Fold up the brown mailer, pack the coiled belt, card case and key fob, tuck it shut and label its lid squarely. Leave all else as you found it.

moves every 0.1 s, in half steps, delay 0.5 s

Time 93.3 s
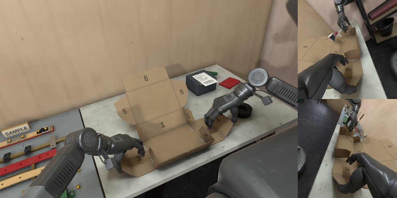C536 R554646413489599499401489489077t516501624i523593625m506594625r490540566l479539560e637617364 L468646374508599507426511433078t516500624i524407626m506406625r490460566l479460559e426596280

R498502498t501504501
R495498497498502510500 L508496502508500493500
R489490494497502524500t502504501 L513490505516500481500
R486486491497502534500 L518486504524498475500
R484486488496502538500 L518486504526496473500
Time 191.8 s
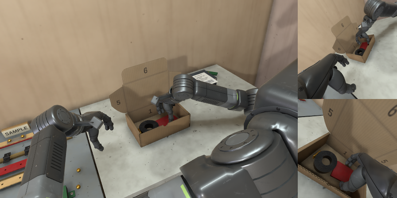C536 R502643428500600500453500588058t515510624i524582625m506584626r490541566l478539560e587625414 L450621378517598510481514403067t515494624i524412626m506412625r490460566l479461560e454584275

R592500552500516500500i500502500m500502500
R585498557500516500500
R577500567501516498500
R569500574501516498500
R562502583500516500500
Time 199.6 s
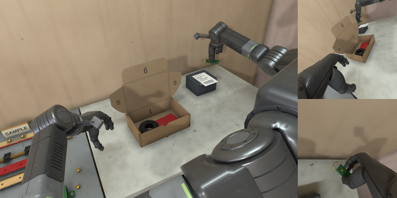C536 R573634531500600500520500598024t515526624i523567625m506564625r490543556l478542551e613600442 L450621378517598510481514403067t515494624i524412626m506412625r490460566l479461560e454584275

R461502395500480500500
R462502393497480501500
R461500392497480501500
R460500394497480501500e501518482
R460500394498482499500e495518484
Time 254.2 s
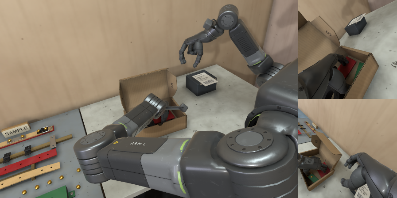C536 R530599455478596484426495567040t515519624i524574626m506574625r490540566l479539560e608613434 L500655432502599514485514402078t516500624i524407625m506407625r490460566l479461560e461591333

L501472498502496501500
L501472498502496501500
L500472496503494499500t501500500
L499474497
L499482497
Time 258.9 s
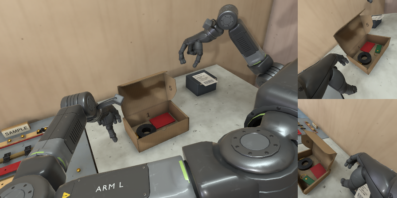C536 R530599455478596484426495567040t515519624i524574626m506574625r490540566l479539560e608612434 L457625391521598501505500400078t515500624i524407625m506407625r490460566l479461560e448572289

R472528510493494496500 L463474560501502494500t500488500i500512500m500512500
R472528510491494495500 L462474561500502496500t500489500i500512500m500512500
R473526508491494495500 L466476559498502495500t500491500i500505500m500505500
R474526506492494498500 L474478556497502494500t500497500i500505500m500505500
R474526506492494498500 L483482557495502493500t500498500
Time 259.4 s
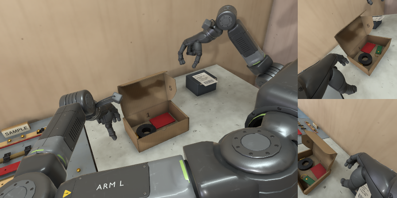C536 R528600456479596482426496567040t515519624i524574626m506575625r490540566l479539560e608613434 L455624394522598501504500400073t515497624i524410625m506410625r490460566l479461560e448572291

R473526508491494495500 L492486557494504494500t500498500
R473526508491494495500 L501492557489504494500t500486498i499507499m500507498r500499498l500499498
R473526508493494496500 L506494556488502493500t500498500i500501500m500501500r500499500l500499500
R471528507492494498500 L511496556488502493500i500499500m500499500l500500501
R474526506493496496500 L510494553489502494500r500500501l500501501
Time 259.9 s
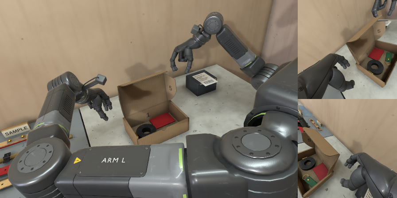C536 R521608458484595473422504562041t515519624i524575626m506575625r490540566l479539560e603612433 L446619410528596499502498400046t515484624i524423625m506423625r490460566l479461560e449572308

R486514504495498497500 L507496533493502496500
R496502500
hold
L501496494
hold
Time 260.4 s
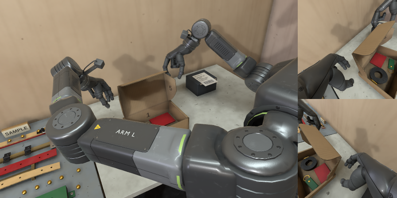C536 R513616460489593465419512557041t515519624i524575626m506575625r490540566l479539560e597611433 L447617424534593489498488401039t515480624i523426625m506426625r490459566l479461560e455571331

hold
hold
R502498501
R504498502
hold
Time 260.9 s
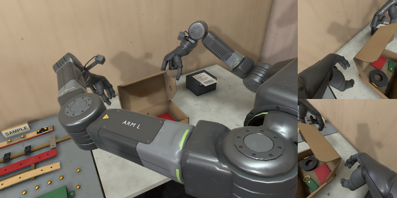C536 R512617460490593463419514556041t515519624i524575626m506575625r490540566l479539560e595610433 L447617427535593486498486401041t515481624i523425625m506425625r490459566l479461560e459570339

hold
hold
R486502479498500499500 L525502500496500498500
R471506461495500497500 L548508503495500497500e499498497
R461504454496500498500 L562506507
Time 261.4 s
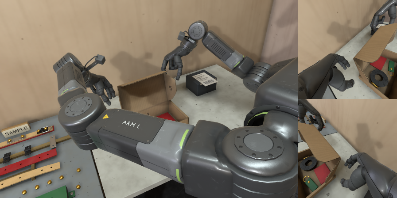C536 R512617460490593463419514556041t515519624i524575626m506575625r490540566l479539560e595610433 L447617427535593486498486401041t515481624i523425625m506425625r490459566l479461560e459570339

R460500456504500502500 L559500505504500502500
R475500457512500507500 L549500494512500507500
R493504458521500511500 L537502482521500511500
R509506459528500515500t501501500 L530506471528500515500
R515508460532500517500 L524508465533500515500
R518510462532500517500 L522510464533500515500
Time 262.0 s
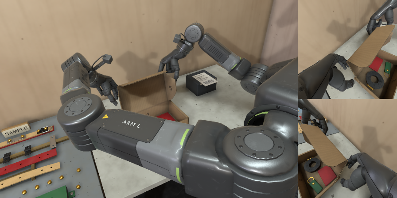C536 R507618455491592461419516556041t515519624i524575626m506575625r490540566l479539560e591611431 L455618428536592484498484401041t515481624i523425625m506425625r490459566l479461560e458570338

R517514464533500515500 L522512464533500515500
R519514465533500515500t502501500 L521512466533500515500e487510427
R519516465532500517500 L521516466533500515500
R518520467532500517500 L520520468533500515500
R516524470532500517500 L516524470533500515500t501500500
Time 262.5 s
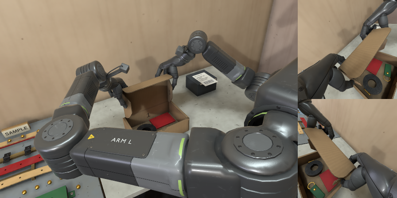C536 R505619445482596479418497557042t514518624i524575626m506575625r490540566l479539560e596619425 L464620424526596502498503400042t515482624i523425625m506425625r490459566l479461560e452572321

R514528474532500517500 L514528474532500517500
R514532478533500515500t501500501 L515532476532502517500
R513534480533500515500 L511534479533502515500i501502500
R513534484530500516500 L508534481529500513500
R510524490519500510500 L504526488518498510500
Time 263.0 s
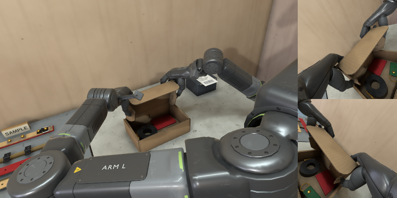C536 R509623437468594507421469553041t515519624i524575626m506575625r490540566l479539560e609629417 L468623416512594530496531405042t515481624i523424625m506425625r490459566l479461560e449576302

Ri499499500 L499514497506498506500
hold
Rt501501499 Li499502500
Rt500501499i500499499
R506496506t500495499i500504499m500505500 L495504502
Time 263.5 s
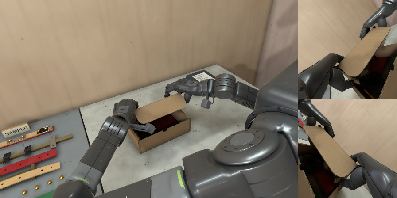C536 R511630432455583532427444540042t515518625i524575626m506575625r490540566l479539560e623636404 L471630411501583556489556418042t515482624i524424625m506425625r490459566l479461560e453592289

R518490512t500488499i500511499m500510500 L491504500i500503500
R529482513498502499500t500481499i500517500m500515500 L489504499
R533478511494504499500t500480500i500518501m500517501 L489504499
R531472506486508497500t500483500i500517500m500518500 L489504499i499504500
R528468499477514497500t500488500i500512500m500514500
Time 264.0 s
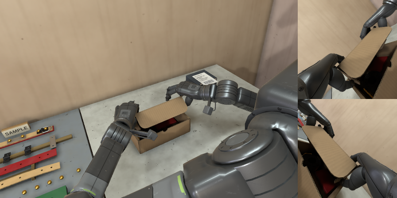C536 R512631432453581535428442538042t515518624i523576625m506575625r490540566l479539560e625637402 L471631410499581559488558420043t515482624i524424625m506425625r490459566l479461560e455596287

R524466493472518494500 Lt501499500
R520466488470518493500 Li499505499
R512470486470518488500
R501476485473518483500
R492482482477516479500 Li499505499
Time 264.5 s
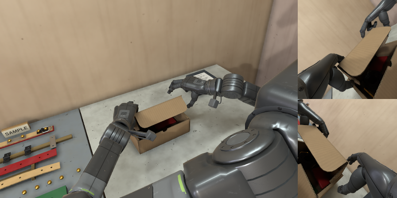C536 R518627434455583533429445543087t515495624i523598626m506596626r490540566l479539560e628635405 L470631410499581559488559420043t515482624i524423626m506425625r490459566l479461560e455594286

R481488476479514475500e407478525
R473492474479514472500e408464535
R470494475480514471500e413456539
R468496476481512472500e418454533 Li500505500
R460498474483510477500e439432562
